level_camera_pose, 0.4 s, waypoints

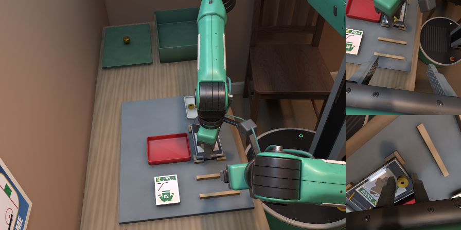R 63 753 607, 0 100 0, -32 0 -95, 30. L 127 618 429, -6 79 60, 100 1 10, 90. Camera 1603, -4 70 71, 100 6 0
R516688402500600500468500405030 L532654357494579560600501510090

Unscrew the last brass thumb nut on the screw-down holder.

R516688402500600500406500465030
